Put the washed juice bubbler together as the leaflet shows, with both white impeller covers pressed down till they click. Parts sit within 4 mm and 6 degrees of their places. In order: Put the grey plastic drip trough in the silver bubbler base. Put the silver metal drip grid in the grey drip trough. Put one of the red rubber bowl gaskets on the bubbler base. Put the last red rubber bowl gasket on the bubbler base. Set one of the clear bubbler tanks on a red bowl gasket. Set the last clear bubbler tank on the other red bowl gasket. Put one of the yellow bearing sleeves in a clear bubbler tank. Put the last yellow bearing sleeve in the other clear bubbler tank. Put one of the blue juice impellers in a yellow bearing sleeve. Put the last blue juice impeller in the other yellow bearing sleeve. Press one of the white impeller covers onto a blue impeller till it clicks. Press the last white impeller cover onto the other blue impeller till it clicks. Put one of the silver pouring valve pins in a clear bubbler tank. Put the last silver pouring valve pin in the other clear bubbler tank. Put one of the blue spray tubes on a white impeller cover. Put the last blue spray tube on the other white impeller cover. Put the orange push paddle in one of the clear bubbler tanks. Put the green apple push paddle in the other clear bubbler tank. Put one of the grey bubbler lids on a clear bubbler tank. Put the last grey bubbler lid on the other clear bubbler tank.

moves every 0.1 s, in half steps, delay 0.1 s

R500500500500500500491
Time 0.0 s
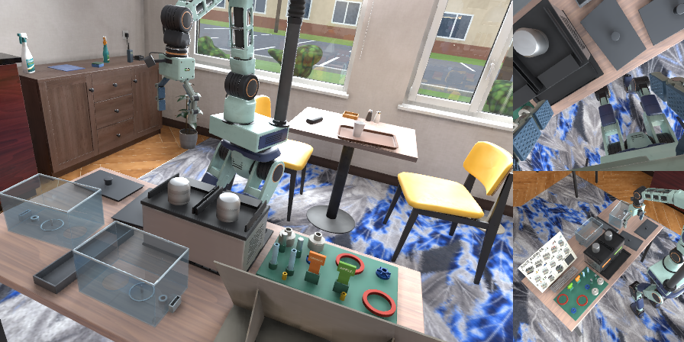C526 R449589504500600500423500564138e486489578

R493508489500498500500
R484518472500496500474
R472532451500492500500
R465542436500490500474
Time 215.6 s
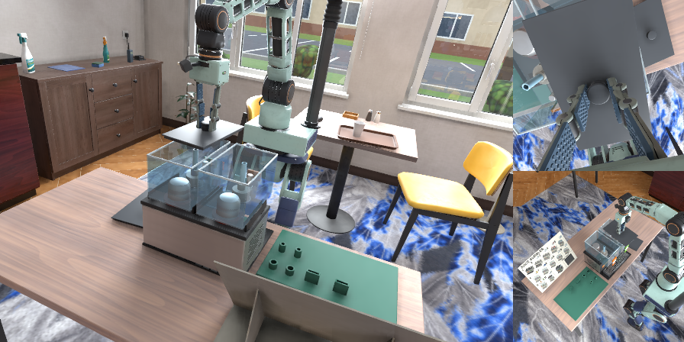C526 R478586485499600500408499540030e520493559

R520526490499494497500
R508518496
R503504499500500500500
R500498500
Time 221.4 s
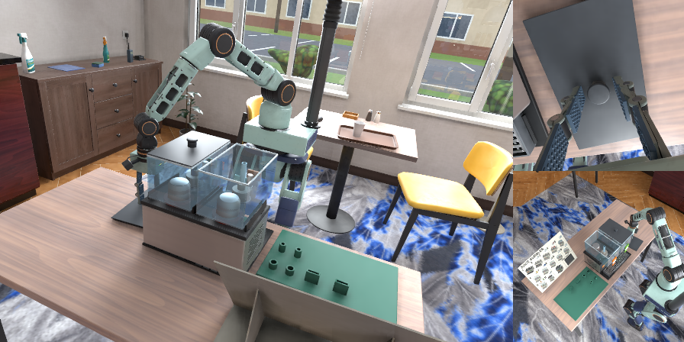C526 R425669505500600500404500528047e474533536

R500500500500500500460
R500502500500500500460
R500502500500500500460
R500500500500500500462
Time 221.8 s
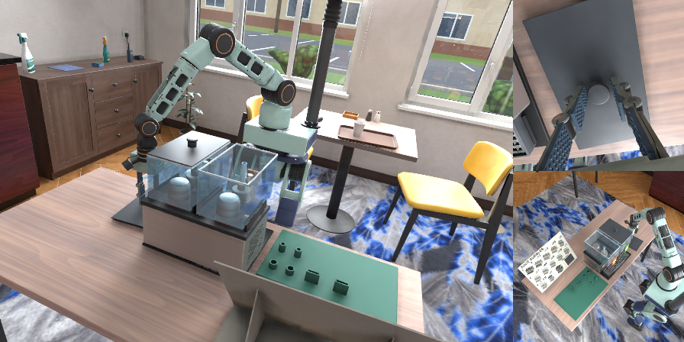C526 R425669505500600500404500528031e474533536

hold
hold
hold
hold
R500478500
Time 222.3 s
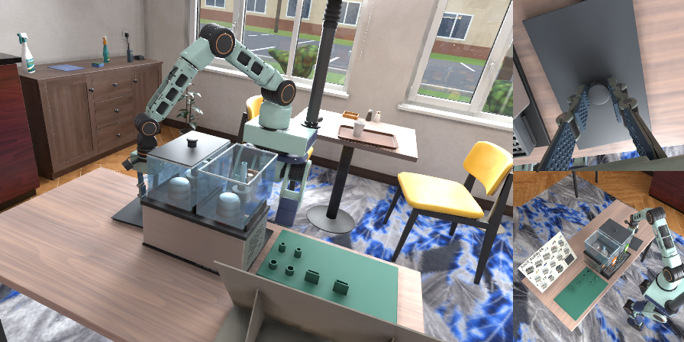C526 R425669505500600500404500528030e474533536

R500452500
R500426500
R500412500
R500400500501500498500
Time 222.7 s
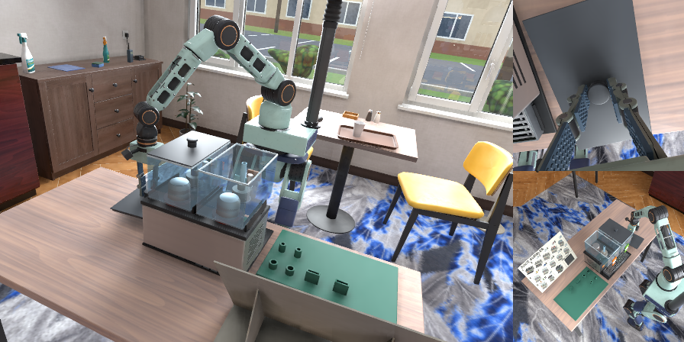C526 R425655505499600500404499528030e479524539

R500394500
R500392500
R500394500
R501392498
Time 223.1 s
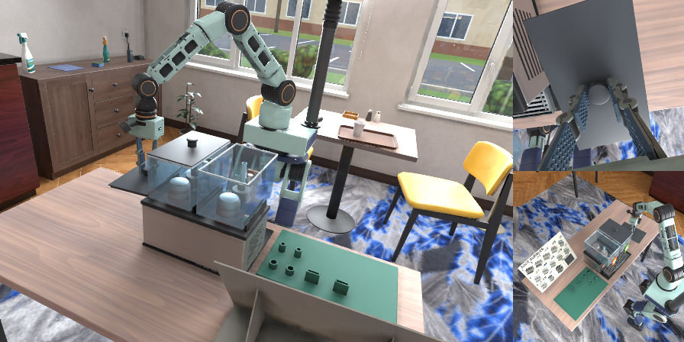C526 R425632505500600500404500528030e486513545

R501392498
R500392500
R500394500
R501396498
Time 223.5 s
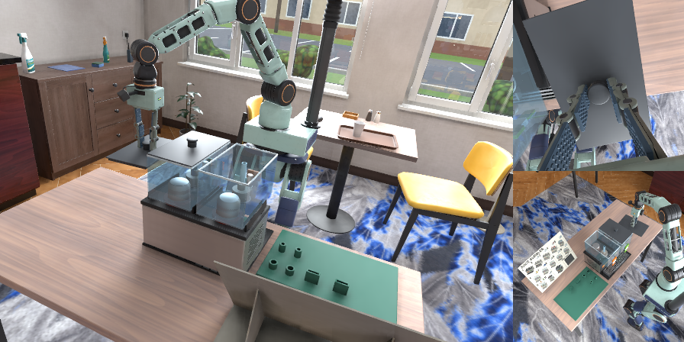C526 R425608505500600500404500528030e493505551

R503394497
R522402492
R543412485
R568434472500502500500
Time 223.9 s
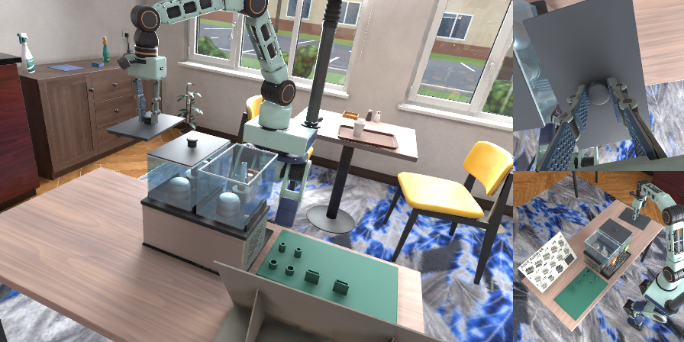C526 R430587503500600500404500528030e499500555

R586456463
R595476462501502498500
R597484461501504498500
R597492461500504500500
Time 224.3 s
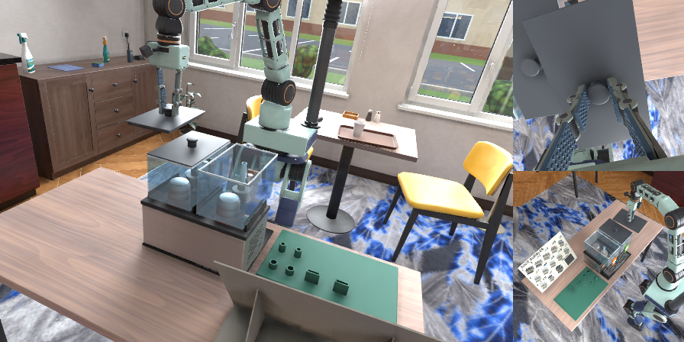C526 R450580495500600500405500531030e510495558

R600496459
R597498461501502498500
R597498461501504498500
R599500461
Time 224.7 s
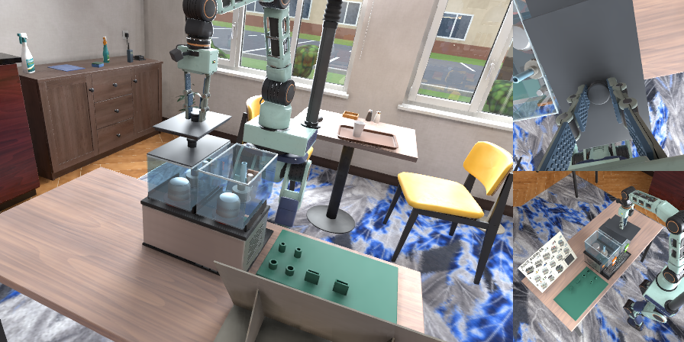C526 R472579486499600501406499533030e518493559

R599500461498502499500
R599502461499504497500
R600506459501504498500
R597514461
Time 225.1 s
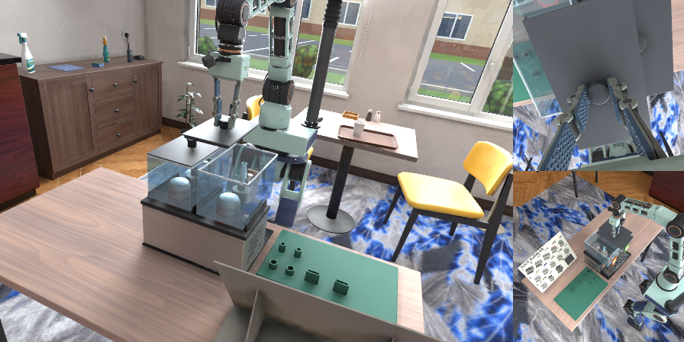C526 R493580478500600500406499535030e523492558

R599518461500502500500
R592520463498502499500
R582522468498502499500
R556528478
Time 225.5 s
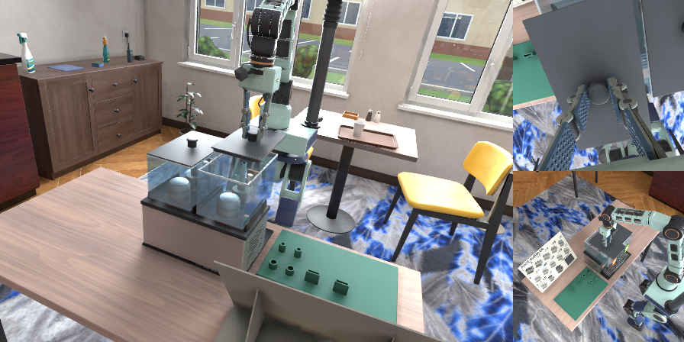C526 R514585470499600500407499537030e527494554

R525530489
R507520498
hold
R500498500
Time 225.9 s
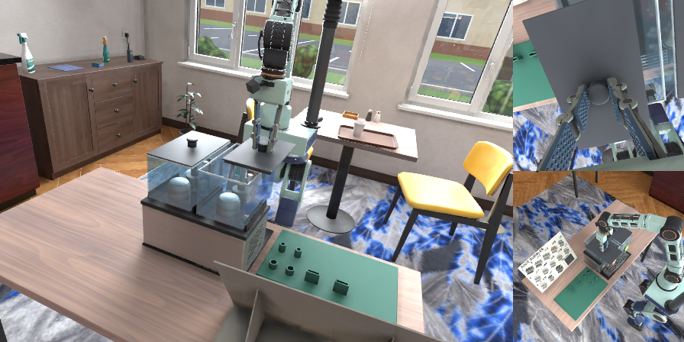C526 R517589468500600500407500537030e527494552

hold
R496500499
R478500489
R457500477
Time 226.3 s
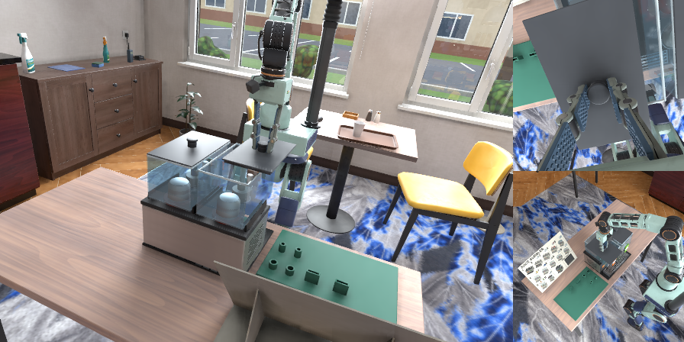C526 R516589467499600500407500537030e527495551

R441502470
R439506469
R458512480
R478520489499502502500
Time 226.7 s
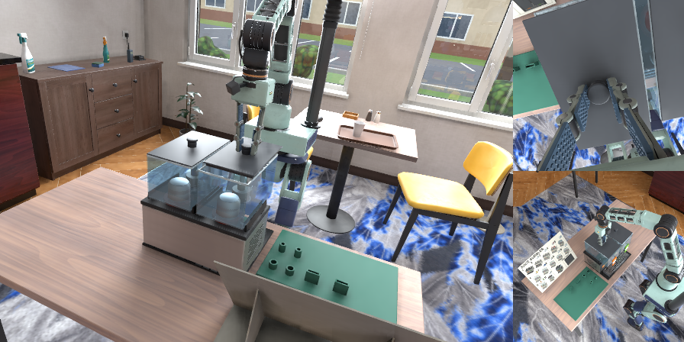C526 R504591461500600500407500537030e522499544

R494522498
R500520500
R500510500
hold
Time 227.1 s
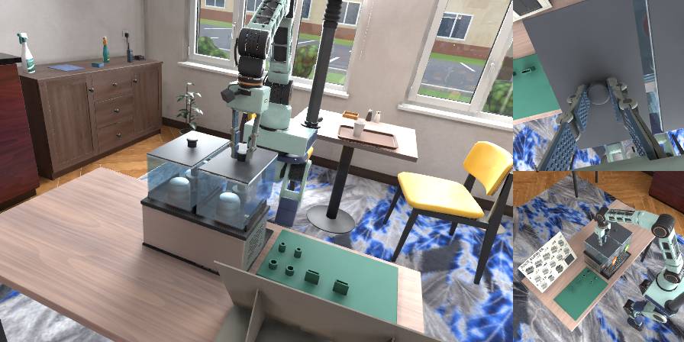C526 R503595461499600500407499538030e522499543

hold
R500502500500500500514
hold
hold
hold
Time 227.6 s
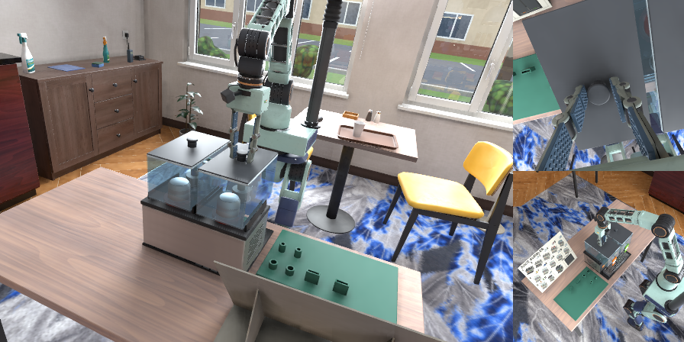C526 R503595461499600500407499538044e522499543

hold
hold
R500488500
R500466500
R502444507
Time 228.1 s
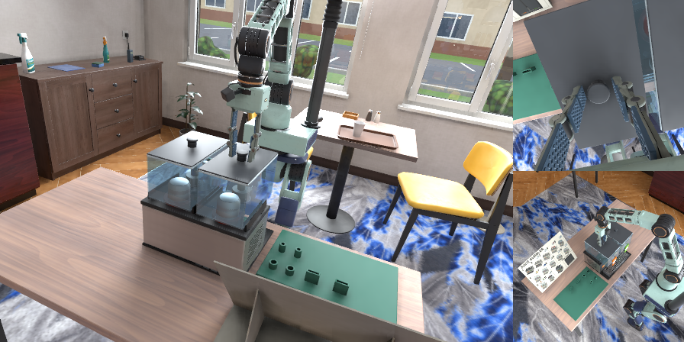C526 R503592461499600500407499538044e522499544

R505430516
R511434537
R518452567
R522470587
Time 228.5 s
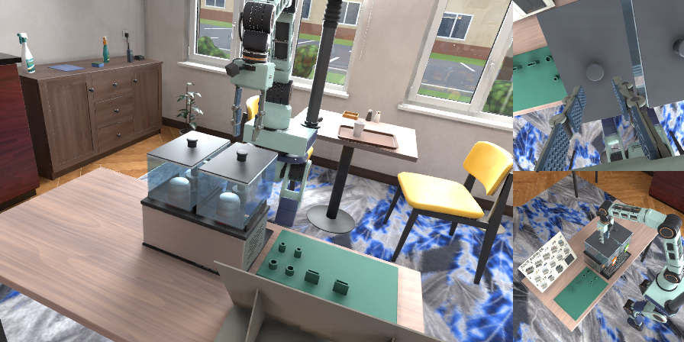C526 R505579469499600500407499538044e525494554

R521478595
R520482593
R522482587
R518484573
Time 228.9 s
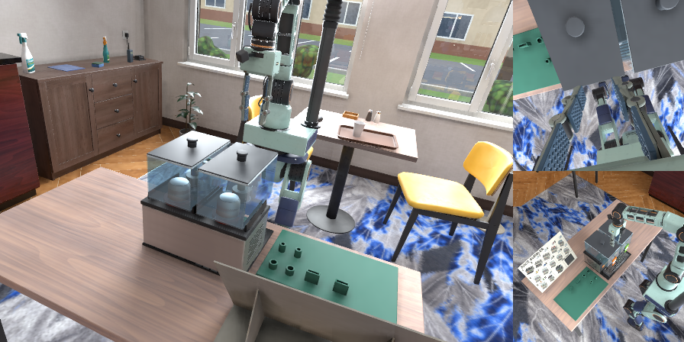C526 R510574489499600499407499538044e530488574

R513490555
R508494532
R504498512
hold
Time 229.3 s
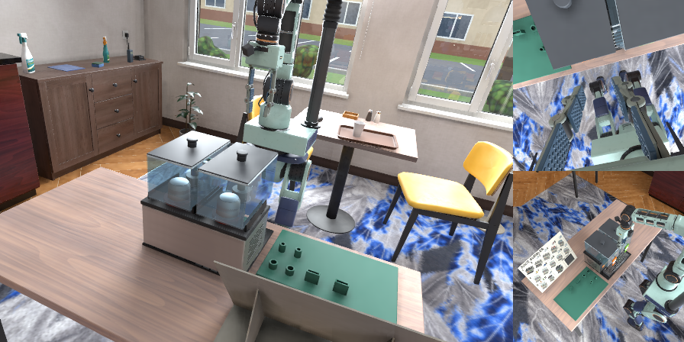C526 R512572498499600500407499538044e532487582

hold
hold
hold
hold
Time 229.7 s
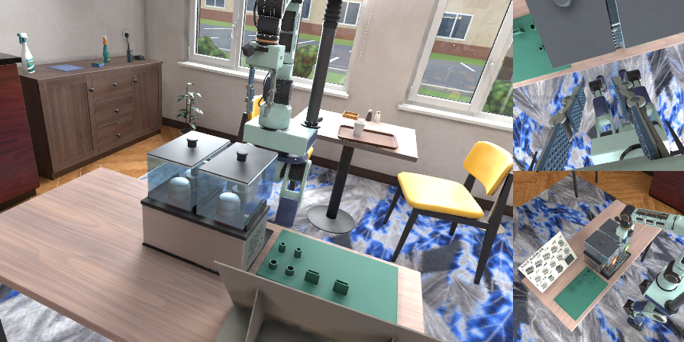C526 R512573498499600500407499538044e532487582

hold
hold
hold
hold
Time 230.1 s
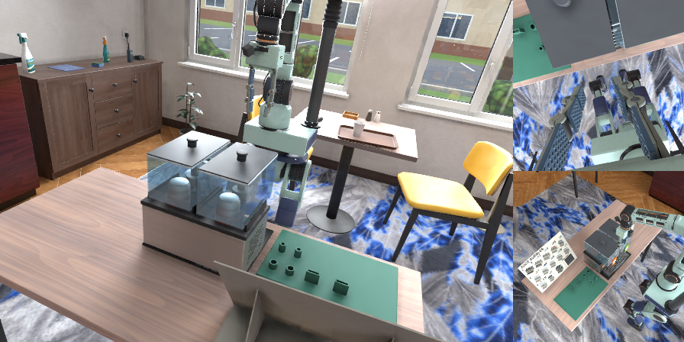C526 R512573497499600500407499538044e532487582

hold
hold
hold
hold
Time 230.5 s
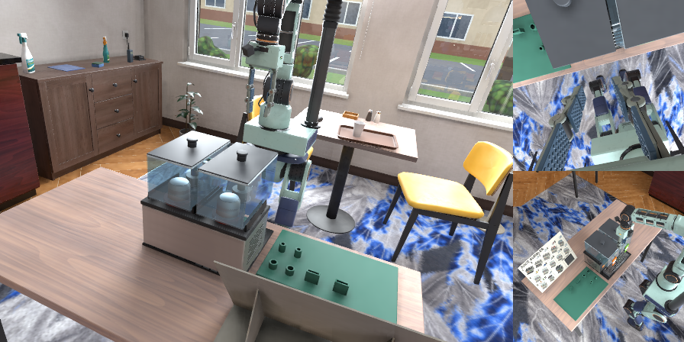C526 R512573497499600500407499538044e532487582

done
